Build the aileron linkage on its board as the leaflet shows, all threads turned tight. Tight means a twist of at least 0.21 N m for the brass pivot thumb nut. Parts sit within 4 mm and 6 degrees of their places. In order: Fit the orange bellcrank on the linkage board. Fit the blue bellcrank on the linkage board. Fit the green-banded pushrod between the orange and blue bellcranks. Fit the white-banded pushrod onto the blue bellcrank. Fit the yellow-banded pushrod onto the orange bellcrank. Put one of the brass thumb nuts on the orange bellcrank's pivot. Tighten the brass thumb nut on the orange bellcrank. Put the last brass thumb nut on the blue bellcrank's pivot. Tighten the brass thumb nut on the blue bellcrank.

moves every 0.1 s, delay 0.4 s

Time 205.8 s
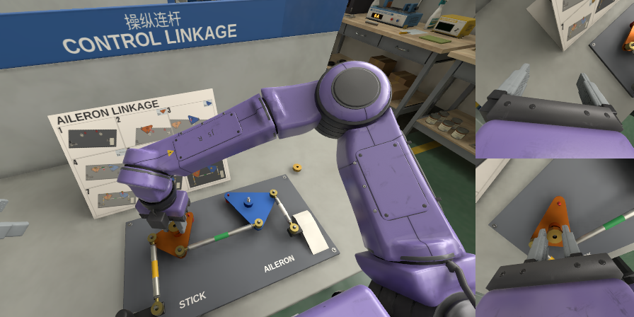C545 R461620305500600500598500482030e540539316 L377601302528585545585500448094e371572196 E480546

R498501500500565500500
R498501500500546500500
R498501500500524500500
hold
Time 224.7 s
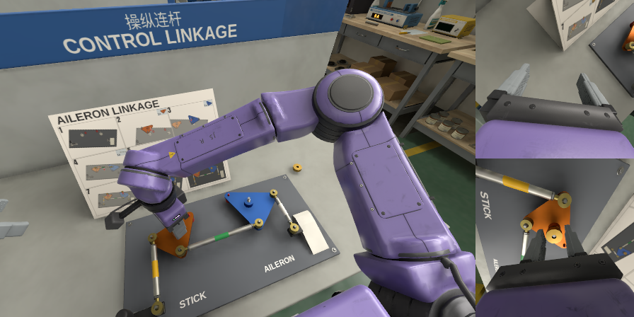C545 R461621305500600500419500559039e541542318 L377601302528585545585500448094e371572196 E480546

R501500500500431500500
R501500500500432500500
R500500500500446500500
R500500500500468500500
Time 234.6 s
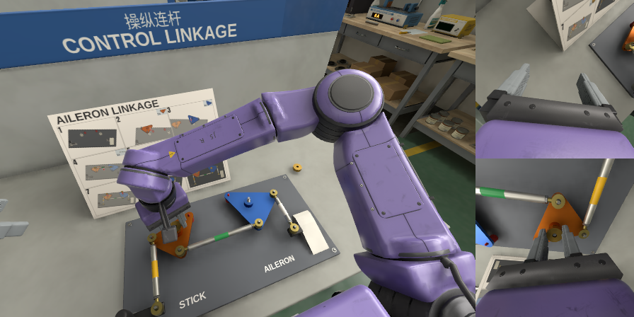C545 R461621305500600500415500447030e541542318 L377601302528585545585500448094e371572196 E480546

R499500499500566500500e498496498
R499500499500566500500
R499500499500567500500
R498500499500567500500
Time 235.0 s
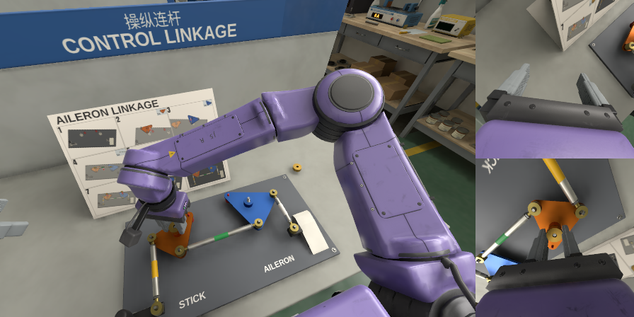C545 R461621305500600500403500522030e540542318 L377601302527585545585500448094e371572196 E480546

R498500499500566500500
R498500499500566500500
R498500499500566500500
R498500500500566500500
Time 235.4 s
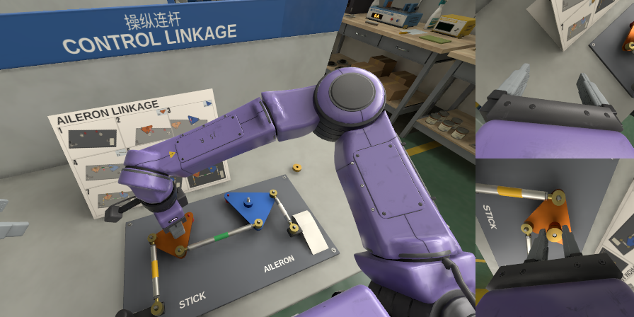C545 R461621305500600500447500585030e540541318 L377601302527585545585500448094e371572196 E480546

R498500500500566500500
R498500500500567500500e498495496
R498500500501567500500
R498500500501567500500
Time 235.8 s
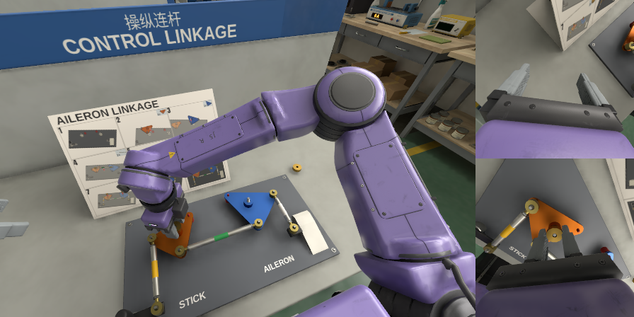C545 R461621305500600500524500597030e540541318 L377601302527585545585500448094e371572196 E480546

R499500500501566499500
R499500500500563499500
R499499500500551500500
R499499500500538500500
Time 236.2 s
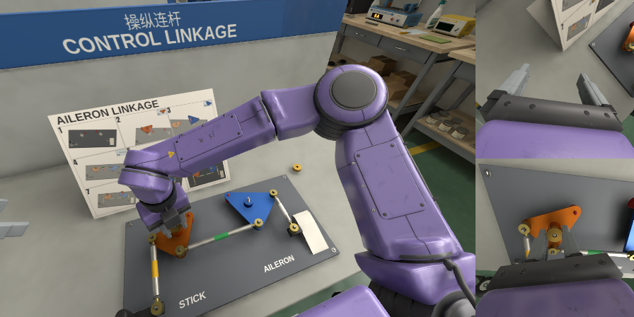C545 R461621305500600500586500551030e540540317 L377601302527585545585500448094e371572196 E480546

R499499500500528500500
R499499500500525500500
R499499500500524500500
R499499500500524500500
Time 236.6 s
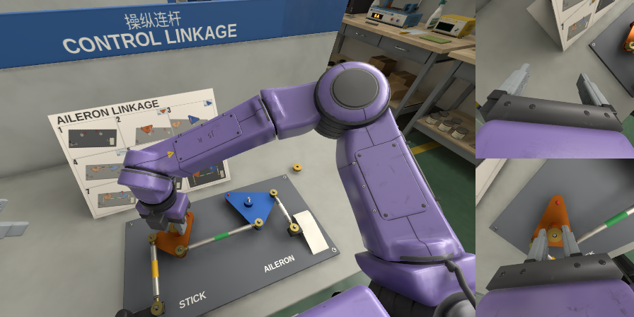C545 R461621305500600500598500480030e540539316 L377601302528585545585500448094e371572196 E480546

R499499500500525500500
R500499500500524500500
R500499501500519500500
R500500501500513500500
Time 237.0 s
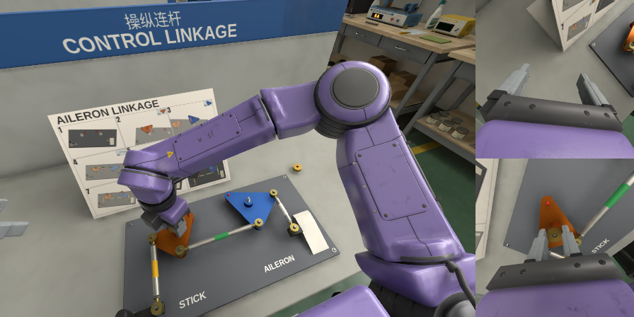C545 R461621305500600500586500450030e540539316 L377601302528585545585500448094e371572196 E480546

R500500501500510500500
R500500500500509500500
R500500500500498500500
hold
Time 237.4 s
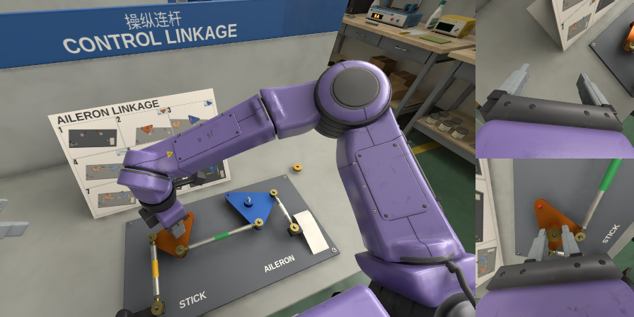C545 R461621305500600500570500428029e540538316 L377601302528585545585500448094e371572196 E480546

hold
hold
hold
R500500500500499500517
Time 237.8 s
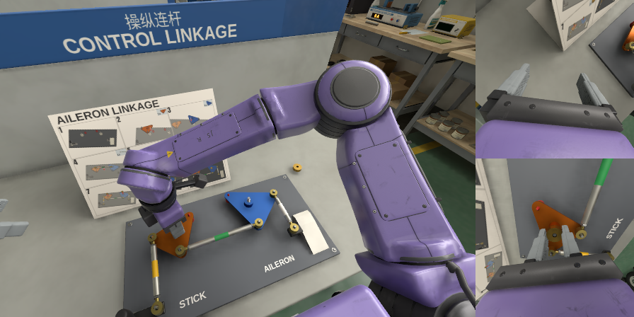C545 R461621305500600500564500423029e540538316 L377601302528585545585500448094e371572196 E480546

hold
hold
hold
hold
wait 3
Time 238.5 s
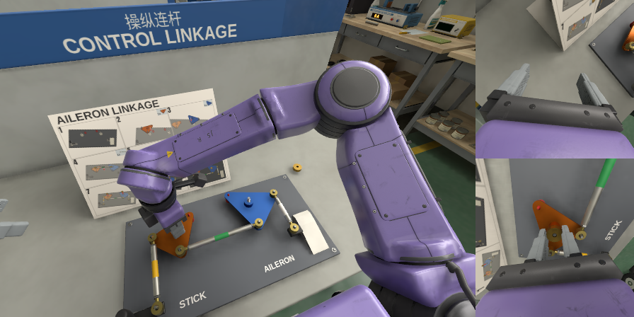C545 R461621305500600500566500425029e540538316 L377601302528585545585500448094e371572196 E480546

R501495500
R502482501500499500500
R507469505500496500504
R519460513500491500500
R533459522500485500500
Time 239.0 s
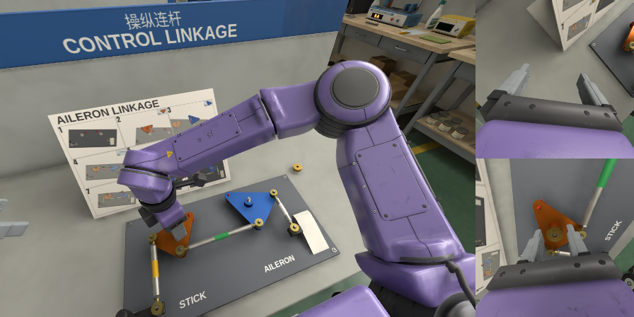C545 R461621305500600500567500426046e540538316 L377601302528585545585500448094e371572196 E480546

R544465530500481500500
R550474534500479500500
R553485537500479500500
R555493538500479499500
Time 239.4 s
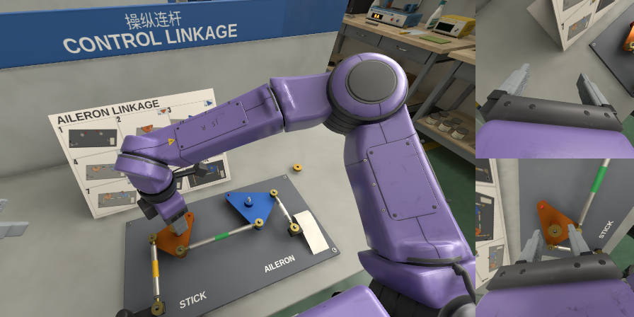C545 R464612307500600500570500429050e544535315 L377601302528585545585500448094e371572196 E480546

R556498538500479499500
R556500538500479499500
R556501538500479499500
R556501538500479499500
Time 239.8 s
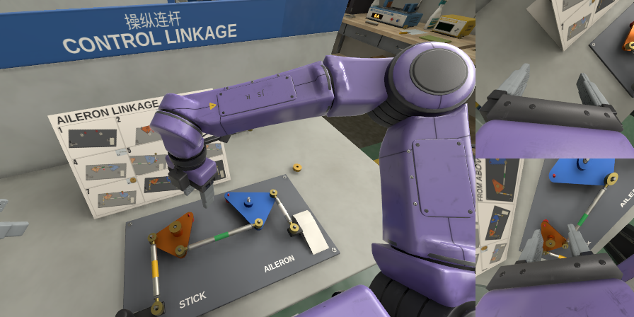C545 R479602318499600500585501447050e562532314 L377601302528585545585500448094e371572196 E480546

R556501538500479499500
R556501539501479499500
R557501539501479499500
R557501539501479499500
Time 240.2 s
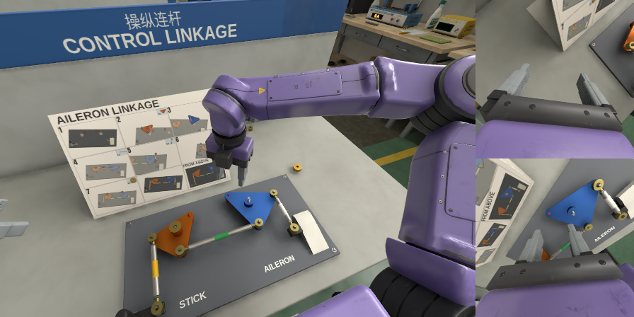C545 R498601331499600500595500470050e580536312 L377601302528585545585500448094e371572196 E480546

R557502539500479500500
R555508538500479499500
R553517537500478499500
R549528534500477499500
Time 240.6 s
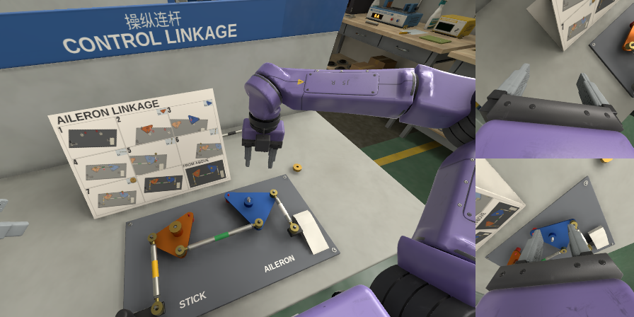C545 R517602345500600500600500494050e593540308 L377601302528585545585500448094e371572196 E480546

R544540530501478499500
R537545525501480499500
R529542520501483499500
R520532514500488500500
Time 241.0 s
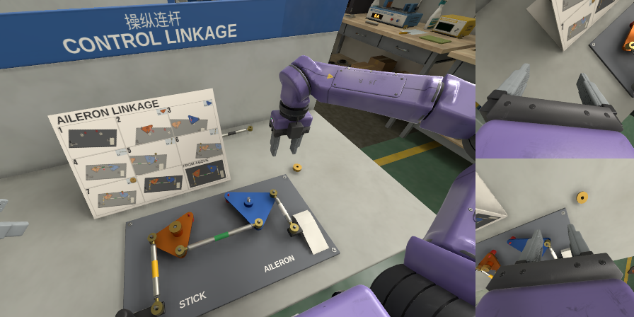C545 R536604358499600500598501520050e601545305 L377601302528585545585500448094e371572196 E480546

R511518508500493500500
R505507503
hold
hold
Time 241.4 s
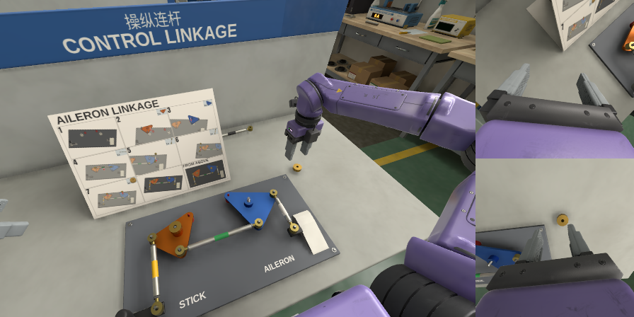C545 R549618367500600500590500543050e605551305 L377601302528585545585500448094e371572196 E480546

hold
hold
hold
hold
